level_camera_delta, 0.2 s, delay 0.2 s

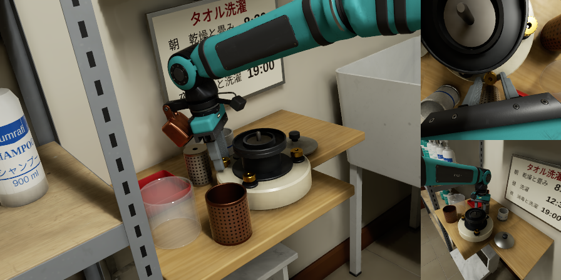R -45 450 908, 13 99 -4, -28 0 -96, 40. Camera 518, -6 40 91, 99 16 0

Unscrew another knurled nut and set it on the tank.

R501474500500500500500
